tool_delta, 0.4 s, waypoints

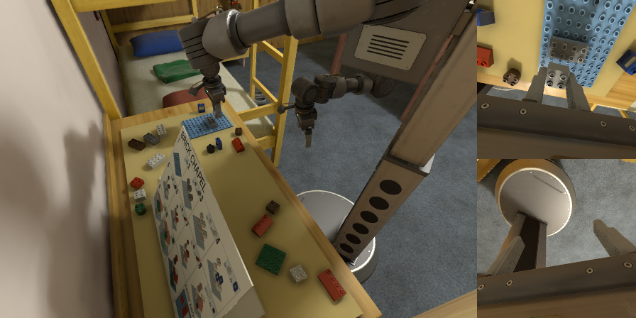R 259 644 758, 18 98 4, -8 -3 100, 110. L -94 586 834, 6 100 3, -40 0 92, 30. Base. Camera 665, -1 72 69, 100 1 0

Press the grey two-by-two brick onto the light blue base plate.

R500500500 L483513533500500496470
